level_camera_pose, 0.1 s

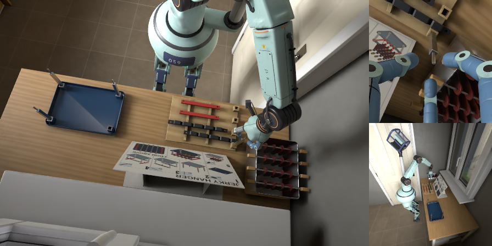R 320 797 214, -1 100 1, 99 1 -14, 36, tips 0 -26 147, 23 13 146, -22 13 146. Base. Camera 993, 10 95 31, 99 -10 0
R580699303499600501599501486036t500500500i500500500m500500500 B500500500

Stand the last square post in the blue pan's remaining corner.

R580699303500600501599500487036m499500500
